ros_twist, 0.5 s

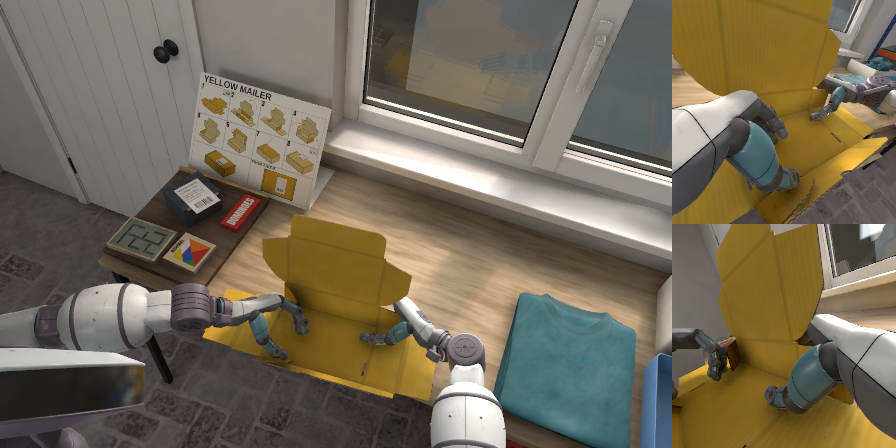R 754 -129 782, -27 79 -55, 80 50 32, 46, tips 31 26 152, 30 94 155, 6 91 155. L 621 6 804, -7 -69 -72, -99 12 -1, 55, tips 22 -20 154, 30 -96 154, 5 -96 155. Base. Camera 101 -323 1895, 61 27 -75, 43 -90 3

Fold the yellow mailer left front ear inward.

right_twist: {linear: {x: 0.000, y: 0.000, z: 0.000}, angular: {x: 0.00, y: 0.00, z: 0.00}}
right_gripper: {position: 0.050}
right_thumb: {thumb_x: 0.000, thumb_y: 0.000, thumb_z: 0.000}
right_index: {index_x: 0.000, index_y: 0.000, index_z: 0.000}
right_middle: {middle_x: 0.000, middle_y: 0.000, middle_z: 0.000}
left_twist: {linear: {x: 0.049, y: 0.167, z: 0.021}, angular: {x: -0.14, y: 0.00, z: 0.40}}
left_gripper: {position: 0.060}
left_thumb: {thumb_x: 0.000, thumb_y: 0.003, thumb_z: -0.002}
left_index: {index_x: 0.000, index_y: -0.004, index_z: 0.000}
left_middle: {middle_x: 0.000, middle_y: -0.002, middle_z: 0.000}
cmd_vel: {linear: {x: 0.000, y: 0.000}, angular: {z: 0.000}}
